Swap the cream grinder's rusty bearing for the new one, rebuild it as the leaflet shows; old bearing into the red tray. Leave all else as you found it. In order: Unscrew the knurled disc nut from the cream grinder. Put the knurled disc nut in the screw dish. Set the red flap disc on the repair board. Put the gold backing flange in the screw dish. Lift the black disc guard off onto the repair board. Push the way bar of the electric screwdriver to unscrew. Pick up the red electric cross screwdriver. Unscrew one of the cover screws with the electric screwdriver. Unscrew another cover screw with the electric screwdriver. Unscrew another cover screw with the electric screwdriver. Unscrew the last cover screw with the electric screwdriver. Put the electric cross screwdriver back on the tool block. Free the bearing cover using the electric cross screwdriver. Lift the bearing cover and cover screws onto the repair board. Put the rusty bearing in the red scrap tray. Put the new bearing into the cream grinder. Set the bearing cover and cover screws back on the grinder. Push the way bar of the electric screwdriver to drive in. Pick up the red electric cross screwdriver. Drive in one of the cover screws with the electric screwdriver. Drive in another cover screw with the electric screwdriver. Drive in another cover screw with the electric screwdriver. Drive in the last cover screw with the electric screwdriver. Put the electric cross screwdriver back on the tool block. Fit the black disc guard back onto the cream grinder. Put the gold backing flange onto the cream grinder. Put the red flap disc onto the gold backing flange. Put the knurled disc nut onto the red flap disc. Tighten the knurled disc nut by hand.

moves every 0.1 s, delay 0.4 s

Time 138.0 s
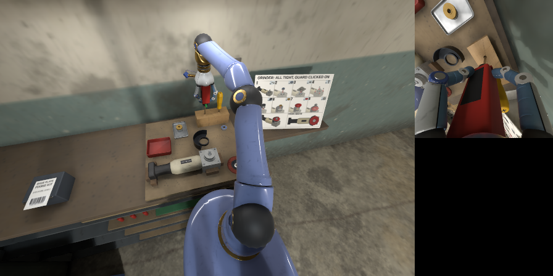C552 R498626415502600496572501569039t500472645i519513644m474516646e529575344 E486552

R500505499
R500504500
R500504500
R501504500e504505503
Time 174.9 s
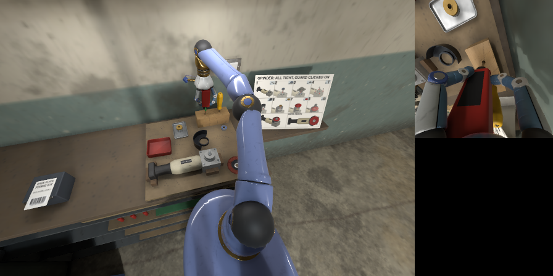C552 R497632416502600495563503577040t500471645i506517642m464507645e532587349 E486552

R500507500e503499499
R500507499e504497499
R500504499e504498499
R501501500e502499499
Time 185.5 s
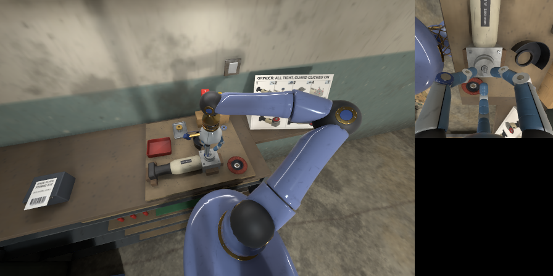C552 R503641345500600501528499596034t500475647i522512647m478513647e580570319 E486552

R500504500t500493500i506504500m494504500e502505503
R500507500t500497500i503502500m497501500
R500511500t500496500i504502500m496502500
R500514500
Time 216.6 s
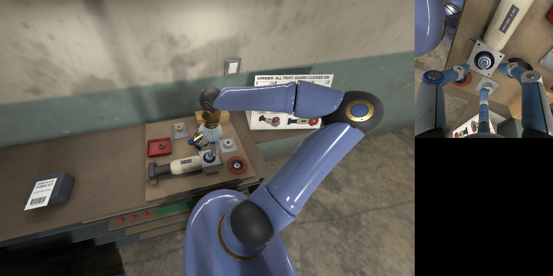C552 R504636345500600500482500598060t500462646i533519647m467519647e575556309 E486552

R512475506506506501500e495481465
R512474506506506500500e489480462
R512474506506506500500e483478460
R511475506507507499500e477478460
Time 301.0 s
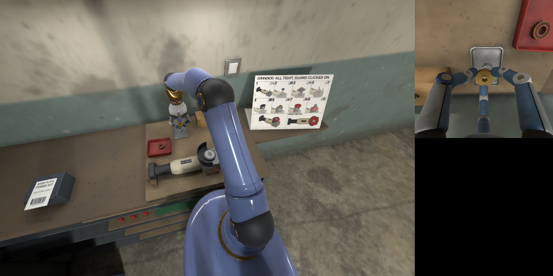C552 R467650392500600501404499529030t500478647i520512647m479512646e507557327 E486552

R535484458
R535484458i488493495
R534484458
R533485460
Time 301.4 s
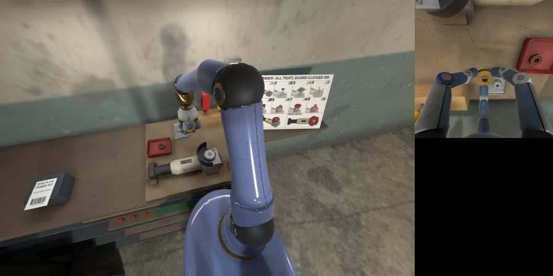C552 R484642372500600501404499529029t500479646i520512646m479512646e517542310 E486552

R530489464
R521499475499500499500
R511508487
R504508495t500507498i490495496m509494496
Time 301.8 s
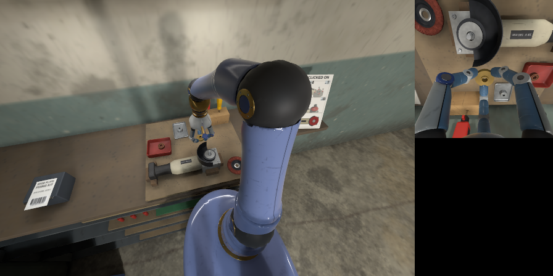C552 R496636356499600501404499529029t500479646i520511647m479512646e523533290 E486552

Rt500506498i492496497m508495497
hold
Rm508496497
hold
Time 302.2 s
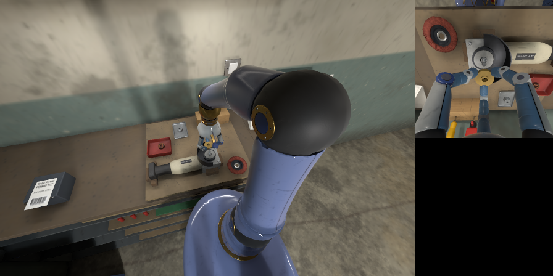C552 R502638349500600501404500530029t500479646i520511647m479512646e525532283 E486552

hold
hold
R502501494
R504503489
R503505490
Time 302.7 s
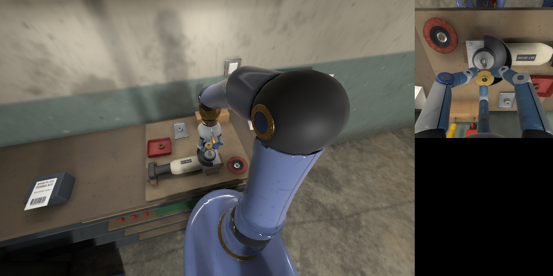C552 R502638349500600500404500529030t500479647i520512647m479512646e525532284 E486552

R501507494
R500507498
R500507499
R501510499
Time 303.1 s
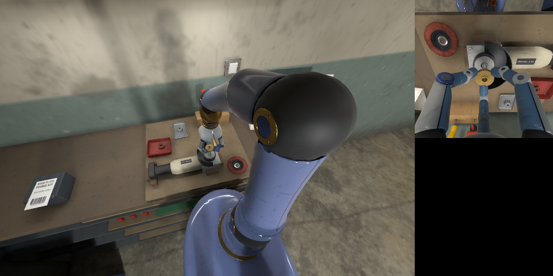C552 R503639346500600500404500529030t500479647i520512647m479512646e525532281 E486552

R501513500
R500512500
R500509500
R500504500
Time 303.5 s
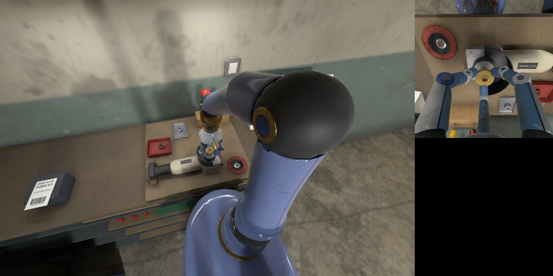C552 R503644345500600500404500529030t500479647i520512647m479512646e525532283 E486552

hold
Rt500508497i490495496m510494496
Ri489494495m511494495
R500500500t500509496i488494495m511493495
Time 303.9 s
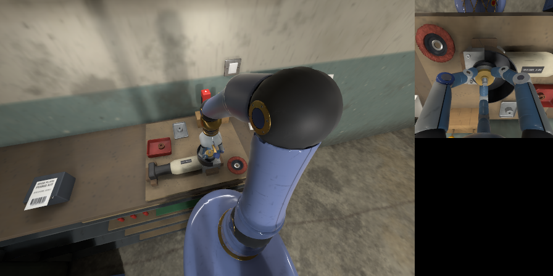C552 R503646345500600500404500529029t500479647i520512646m479512646e524532286 E486552

hold
Ri489494495
Rm511494495
Rt500507497i490495496m510495496
Rt500503499i496498499m504498499
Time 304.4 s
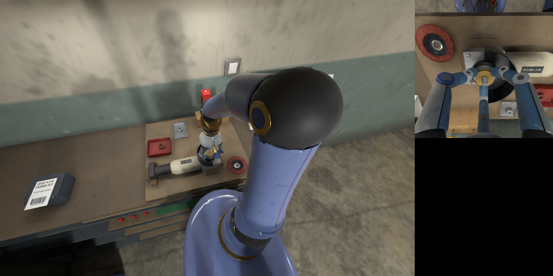C552 R503646345500600500404500529029t500479646i519511646m479511646e524532285 E486552

R500501501t500499500i501500500m499500500
Rt500499500i501501500
Rt500499500i502501500m498501500
Rt500498500i502502500m498501500
Rt500495499i504503500m495503500
R500501500t500494500i504503500m494504501
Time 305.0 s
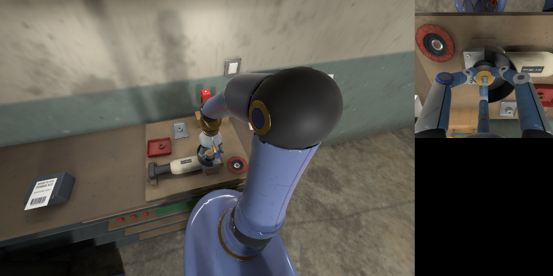C552 R503646345500600500404500529032t500477647i521512646m478512646e524532286 E486552

Ri503502500m493505501
Rm498502500
Ri501500500m501500500
hold
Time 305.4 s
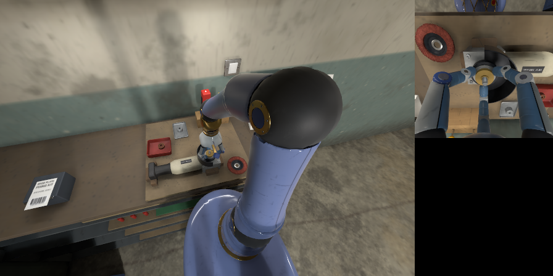C552 R503647345500600500404500529040t500472646i524514646m475514646e524532286 E486552

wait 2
R501498500
R500492500
R500484500t500498499i501501500m499501500
R501480499t500498499
R502480500t500498500i502501500m498501500
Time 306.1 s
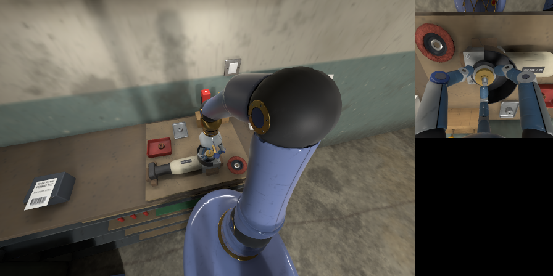C552 R503647345500600500404500529044t500470647i526515646m474515646e524532286 E486552

R504484500t500497500i503502500m497501500
R507490500
R511497499t500495500i504502500m496502500
R515501499t500498500i502501500m498501500
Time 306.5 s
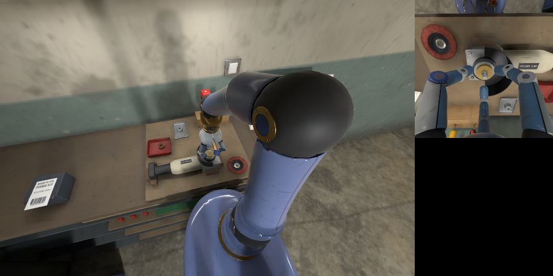C552 R504639345500600500404500529046t500469646i527516646m473516646e525531280 E486552

R517504499t500495500i505503500m495503500
R518506499t500498500i502501500m498501500
R519507499t500494500i505503500m495503500
R519507499t500498500i502501500m498501500
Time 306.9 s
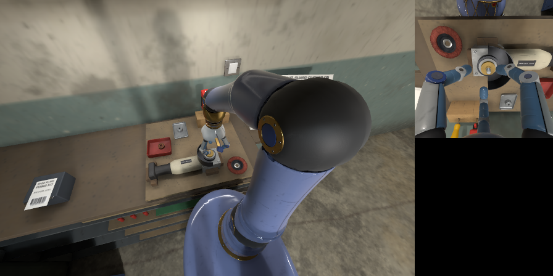C552 R507637345500600500404500529054t500465646i530518646m470517646e526531278 E486552

R519507499t500494500i506503500m494503500
R519507498t500498500i502501500m498501500
R519506498t500493500i506503500m494504500
R519506499t500498500i502501500m498501500
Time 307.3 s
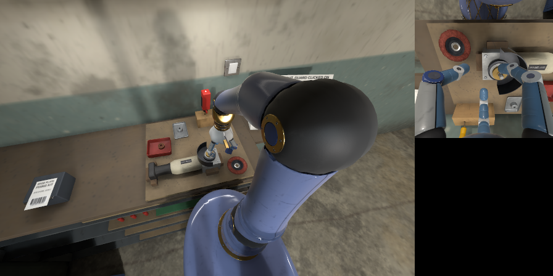C552 R515639344500600500404500529063t500460646i534520646m466520646e527531278 E486552

R518507499t500494500i506504500m494504500
R518507499t500499500i502501500m498501500
R517508499t500494500i506504500m494503500
R516509499t500498500i502501500m498501500
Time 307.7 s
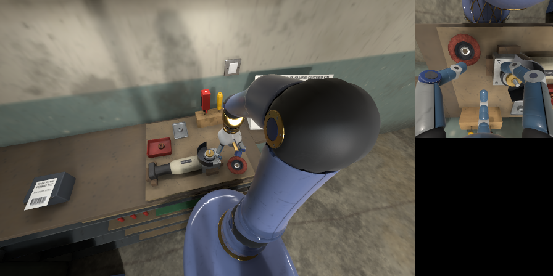C552 R524643343500600500404500529075t500454646i539522647m461523646e528531278 E486552

R514510499t500493500i506503500m494503500
R513511499t500499500i501501500m499501500
R511512499t500494500i505503500m495503500
R509513499t500499500i501501500m499501500
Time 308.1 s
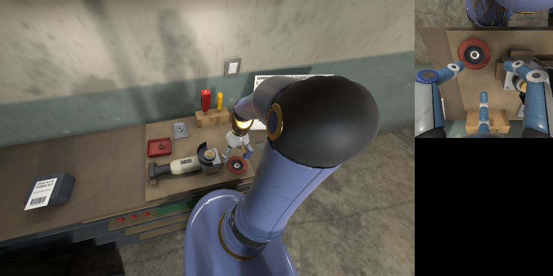C552 R531646343500600500404500529084t500450646i543525647m457525647e529531280 E486552

R507515500t500494500i506503500m494504500
R505516500t500499500i501501500m499501500
R503516500t500494500i506503500m494503500
R502516499t500493500i506503500m494503500
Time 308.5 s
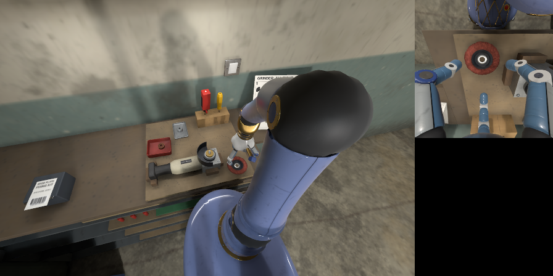C552 R537652342500600500404500529094t500445646i547527647m453527647e530532285 E486552

R501511500501500500500
Ri503502500
hold
hold
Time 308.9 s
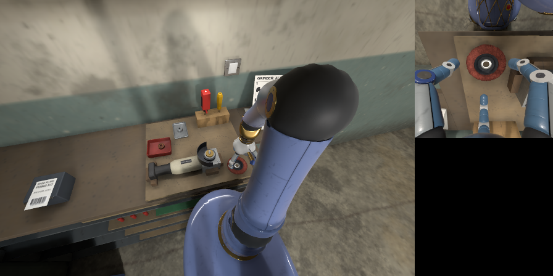C552 R538659342500600500404500529105t500439646i552530647m448530647e531534291 E486552

hold
R498508498
R495516496
R496518497
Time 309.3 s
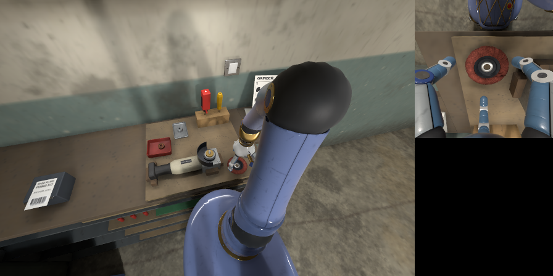C552 R538660342500600500404500529112t500436646i555532647m445532647e531534292 E486552

R499515499
R500509500
hold
hold
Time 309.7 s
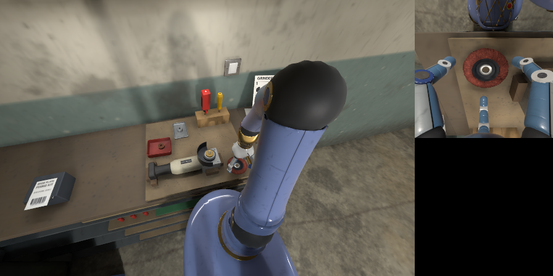C552 R537664341500600500404500529112t500436646i555532647m445532647e531535296 E486552

Rt500506500i498499500m502499500
Rt500508500i496498500m504498500
Rt500506500
Rt500502500i496498500m504498500
Ri496498500m504498500
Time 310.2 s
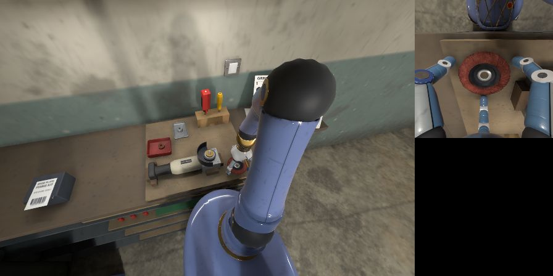C552 R537668341500600500404500529111t500437646i555532647m445532647e532536298 E486552

Ri495498500m504498500
Rt500502500i495497500m504497500
Rt500503500i495497500m504497500
Rt500503500i499500500m499500500
Rt500501500i495497500m504498500
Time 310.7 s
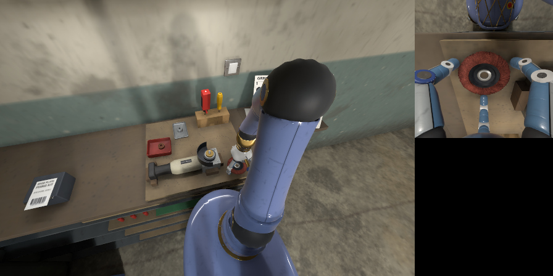C552 R537668341500600500404500529098t500443646i550529646m451528647e532536298 E486552

Rt500506500i489494500m511494500
Rt500511500i484490500m517491499
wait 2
R500492500500501500500i484491499
R500482500500502500500
R499469500499505502500
R496459501498509505500
R488454502498513507500
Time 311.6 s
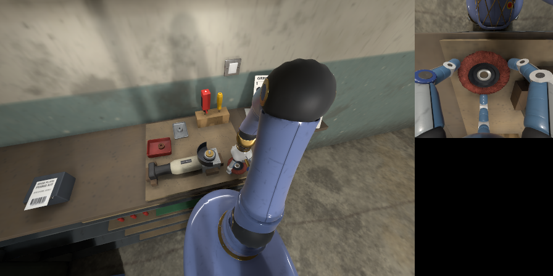C552 R537667341500600500404500529095t500444647i549528647m453527647e532535297 E486552

R477454503497515508500
R465461505496516508500
R457469506495515508500
R452476506495514508500
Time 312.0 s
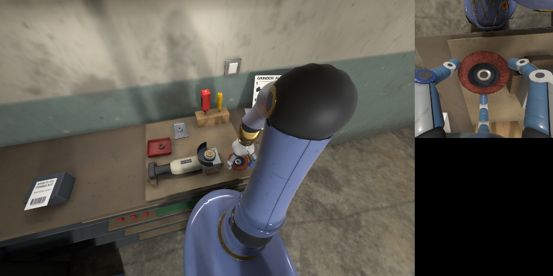C552 R535653341495600499408496539095t500444647i549528647m453527647e530532283 E486552

R451482505495513507500
R459494504495513507500
R471506503496511506500
R485513502497507504500
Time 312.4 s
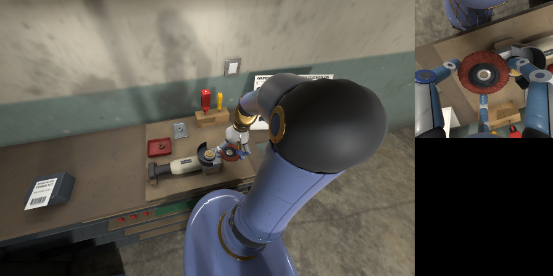C552 R520637343484599497420489559095t500444647i549528647m453527647e528531277 E486552

R494515501
R499509500
hold
hold
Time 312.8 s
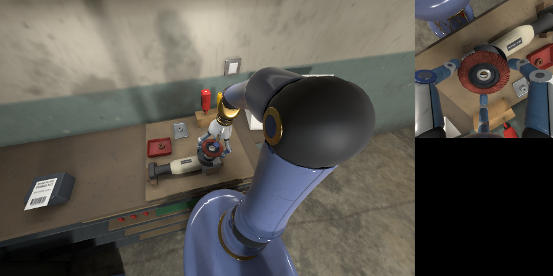C552 R504636345476597494433488573095t500444647i549528647m453527647e527532281 E486552

R500500500
hold
hold
hold
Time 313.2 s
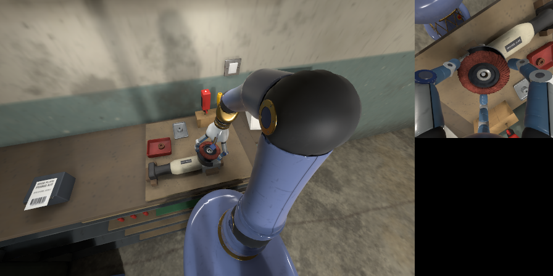C552 R504639345475597494434487574095t500444647i549528647m453527647e527532283 E486552

R501503501
R502507502
R501508502
R500507501
R500505500
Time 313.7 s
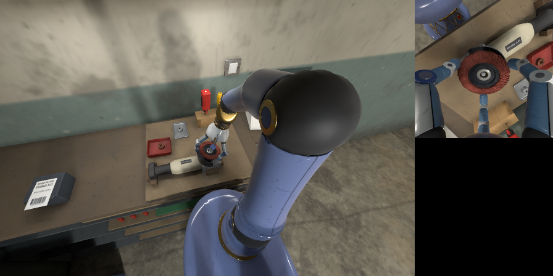C552 R504639345475597494434487574095t500444647i549528647m453527647e527532284 E486552

R499502500
R498500499
R497500499
hold
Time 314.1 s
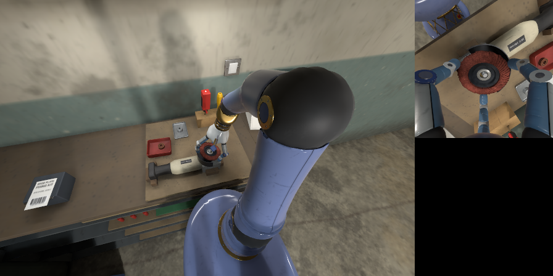C552 R504643346475597494433487574095t500444647i549528647m453527647e527532286 E486552

hold
hold
Rt500508500i489493500m512495500
Rt500503500i496498500m504498500
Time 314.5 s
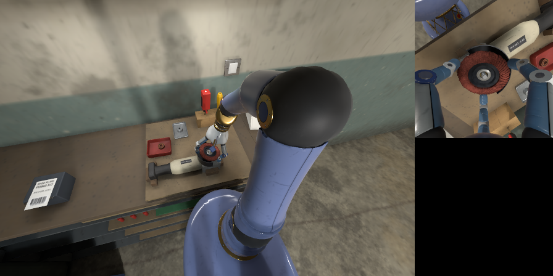C552 R503643346475597494433487574095t500444647i548528647m453526647e527532286 E486552

Rt500499500i501500500m499500500
Rt500499500i501501500m499501500
Rt500499500i502501500m499501500
Rt500498500i502501500m499501500
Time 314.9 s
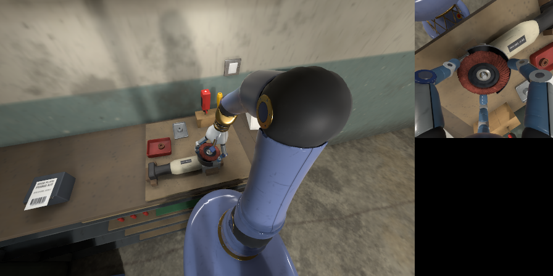C552 R503643346475597494433487574096t500443647i549528647m452526647e527532286 E486552

Rt500496500i503502500m497502500
Rt500497500
Rt500499500m497502500
Rm499502500
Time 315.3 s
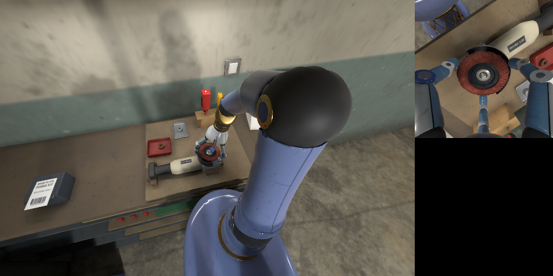C552 R503643345475597494433487574101t500441647i551529647m450527647e527532286 E486552

hold
R500499500
R500498500
R500491500
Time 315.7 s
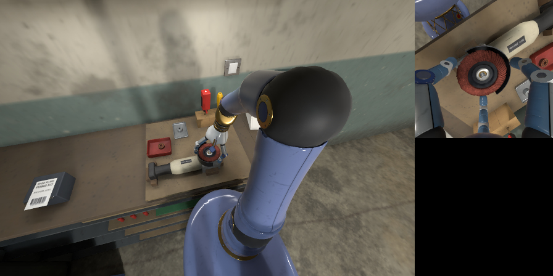C552 R503643345475597494434487574105t500439647i553530647m448529647e527532286 E486552

R500483500t500503500i498499500m502499500
R499477501501498499500t500504500i496498500m504498500
R497475503502495498500t500502500i498499500m501499500
R494479507502494498500m501500500
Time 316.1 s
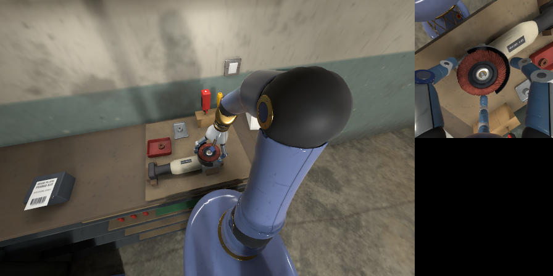C552 R503640345475597494434487574105t500439647i553530647m448530647e527532285 E486552

R492484510502494498500t500504500i495497500m505497500
R489492513502494498500t500501500i498499500m501499500
R487498516502494497500t500504500i496498500m504498500
R484504520502495497500t500503500i496498500m504498500
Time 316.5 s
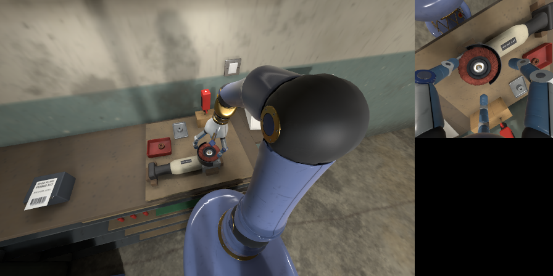C552 R502631348478597495429487569100t500442647i550529647m450529647e527531280 E486552

R482510522502494498500t500506500
R481513524502494498500t500503500i496498500m504498500
R481514525502495498500t500503500i496498500m504497500
R480515524502495498500t500504500i496498500m504497500
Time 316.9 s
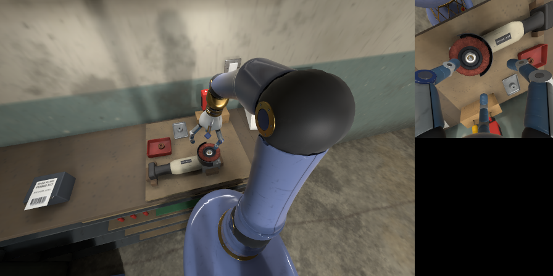C552 R497630354482598496423489563091t500446647i546527647m454527647e525532286 E486552

R480515524502494498500t500505500i496497500m504497500
R480515524503494498500t500505500i496497500m504498500
R481515524503494498500t500505500i496497500m505498500
R481515524502495497500t500505500i495498500m505498500
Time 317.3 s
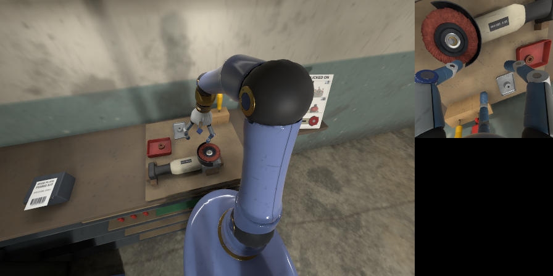C552 R488636364486599496418490556081t500450647i542524647m459524647e522537300 E486552

R480515525502495497500t500505500i495498500m505497500
R480515525502494498500t500505500i495498500m504497500
R481515524502494498500t500505500i496497500m505497500
R481515524502494498500t500505500i496497500
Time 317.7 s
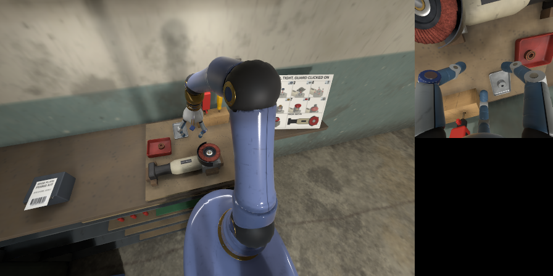C552 R480643375490599497413493548069t500457647i537521647m464521647e517543312 E486552

R480515525502494498500t500503499i496497499m505497499
R481515525502494498500t500507498i491495497m509495497
R481514524502495498500t500505500i496498500m504498500
R483513522502495498500i498499501
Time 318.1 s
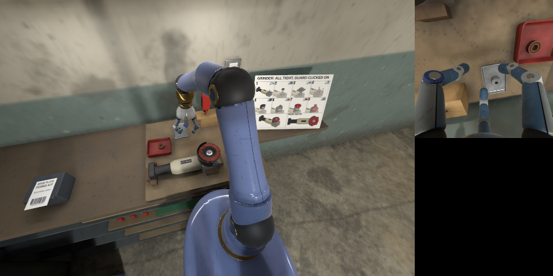C552 R472650386494600498408496540057t500463647i532518647m469518647e511552323 E486552

R485511518502496498500t500498501i502501501
R491507511501498499500t500503500i495497499m505497499
Rt500502500i499500500m500499500
Rt500504499i496498499m504498499
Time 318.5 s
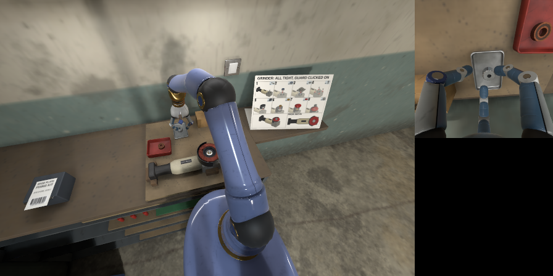C552 R464656397498600499405499532045t500469646i526515646m474515646e504564332 E486552

R501499500501500500500t500500501i502501500m498501500
Rt500499500
Ri502501501
hold
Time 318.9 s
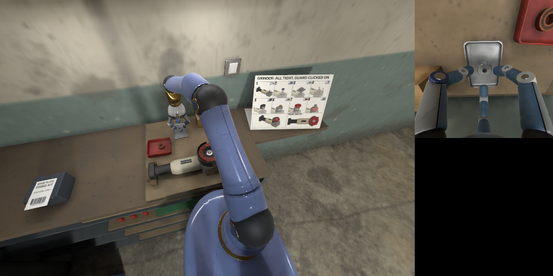C552 R462658399499600500405499530040t500471646i524514646m476513646e501568334 E486552

hold
R499508500
R499516499
R499518500
R500514500
